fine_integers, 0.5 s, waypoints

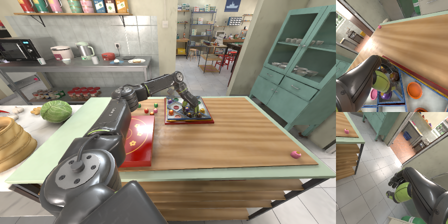R 289 -445 229, 0 0 -100, 97 -25 0, 15, tips 15 32 125, 21 62 125, 4 62 125, -12 62 122, -27 64 109. L 550 360 48, 0 1 -100, -31 95 1, 30, tips 15 -24 124, 23 -69 125, 6 -70 125, -10 -42 64, -21 -39 59. Base. Head 46 37. Camera 81 62 475, 56 57 -60, 71 -70 0
28947,-44545,22903,-24844,-19161,30,1503,1503,3176,12464,2099,6159,12509,404,6200,12514,-1249,6224,12191,-2734,6436,10949,54988,36001,4842,-4862,30992,196,3041,1490,-2417,12447,2348,-6926,12532,606,-6990,12512,-991,-4160,6444,-2147,-3869,5884,0,0,0,7954,6487

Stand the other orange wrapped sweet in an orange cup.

28979,-44568,22883,-24842,-19157,34,1472,1505,3177,12467,2098,6229,12530,405,6120,12564,-1251,6219,12193,-2729,6432,10951,53072,38466,8694,-5873,30786,143,3777,1490,-2017,12447,2348,-7326,12531,606,-7290,12512,-988,-4034,6594,-2121,-3874,5895,10,-10,0,7958,6487
